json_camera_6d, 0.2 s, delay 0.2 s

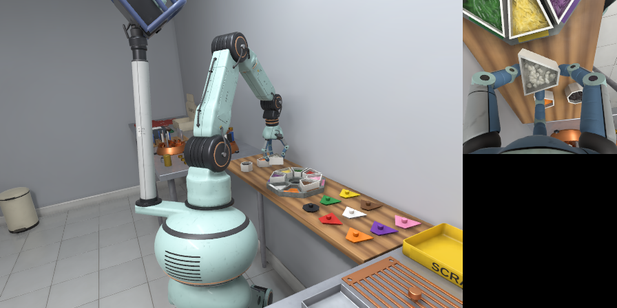R 197 10 1354, 9 95 30, -94 -2 33, 52, tips 0 -39 146, 34 21 146, -20 12 145. Camera 512, -9 -95 -29
{"arm": {"position": [0.197, 0.010, 1.354], "rotation": [-0.319, 0.315, -0.894, -0.944, -0.018, 0.331], "gripper": 0.052, "thumb": [0.000, -0.039, 0.146], "index": [0.034, 0.021, 0.146], "middle": [-0.020, 0.012, 0.145]}}

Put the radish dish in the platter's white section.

{"arm": {"position": [0.199, 0.025, 1.307], "rotation": [-0.868, 0.222, -0.445, -0.489, -0.224, 0.843], "gripper": 0.037, "thumb": [0.000, -0.029, 0.144], "index": [0.023, 0.011, 0.143], "middle": [-0.013, 0.008, 0.142]}}
